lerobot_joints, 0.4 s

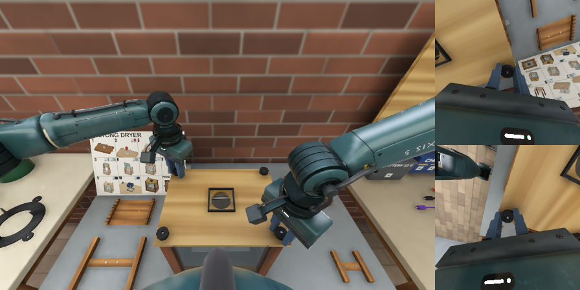R joints 123 36 -129 139 -84 59 150, 281 -139 318, 0 0 -100, 84 55 0, 25. L joints 85 34 -87 100 86 -91 -147, 459 122 317, 0 0 -100, 54 84 0, 25. Torso joints 491. Base. Head 0 40. Camera 114 0 709, 77 0 -64, 0 -100 0
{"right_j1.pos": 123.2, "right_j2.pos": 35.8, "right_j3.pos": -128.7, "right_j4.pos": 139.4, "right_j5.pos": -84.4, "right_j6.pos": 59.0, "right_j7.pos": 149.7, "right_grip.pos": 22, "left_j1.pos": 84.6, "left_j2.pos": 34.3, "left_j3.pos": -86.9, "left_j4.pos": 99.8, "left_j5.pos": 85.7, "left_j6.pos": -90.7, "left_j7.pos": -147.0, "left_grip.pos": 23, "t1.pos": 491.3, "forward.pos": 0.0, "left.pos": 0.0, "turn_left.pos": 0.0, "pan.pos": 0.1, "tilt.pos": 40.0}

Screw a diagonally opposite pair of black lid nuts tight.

{"right_j1.pos": 121.5, "right_j2.pos": 36.6, "right_j3.pos": -127.2, "right_j4.pos": 139.5, "right_j5.pos": -85.4, "right_j6.pos": 60.5, "right_j7.pos": 112.4, "right_grip.pos": 32, "left_j1.pos": 84.1, "left_j2.pos": 34.4, "left_j3.pos": -86.5, "left_j4.pos": 100.0, "left_j5.pos": 85.2, "left_j6.pos": -90.9, "left_j7.pos": -109.1, "left_grip.pos": 36, "t1.pos": 492.6, "forward.pos": 0.0, "left.pos": 0.0, "turn_left.pos": 0.0, "pan.pos": 0.1, "tilt.pos": 40.0}
